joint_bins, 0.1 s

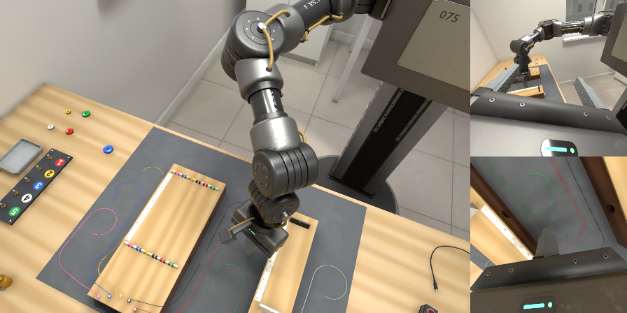R joints 93 19 -108 72 -70 -2 -21, 649 -213 843, 17 -5 -98, -26 -97 0, 0. L joints 48 45 -19 114 -59 36 -126, 465 151 1140, -6 -100 -7, -94 8 -32, 110. Torso joints 693. Camera 880 -149 1536, -51 -26 -82, -51 86 4

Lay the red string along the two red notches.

136 133 129 144 126 122 135 0 129 128 128 128 128 128 129 255 127
